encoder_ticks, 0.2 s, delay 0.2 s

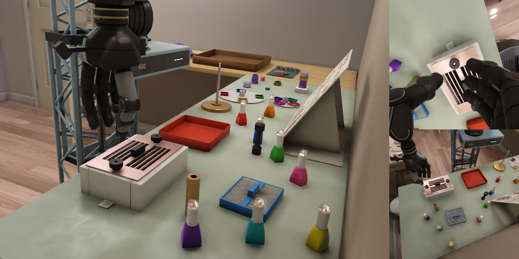R joints 18 32 -41 110 28 48 126, 461 -463 174, 1 0 -100, -94 33 -1, 35, tips 0 -31 176, 30 28 178, 0 28 178, -30 28 178. Torso joints 484. Camera 921 -913 407, -49 79 -36, 84 54 6
2248,2414,1584,3297,2371,2595,3481,35,0,-31,176,30,28,178,0,28,178,-30,28,178,484

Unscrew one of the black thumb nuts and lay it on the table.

2193,2499,1503,3308,2499,2590,3841,35,0,-30,175,30,28,178,0,28,178,-30,28,178,484
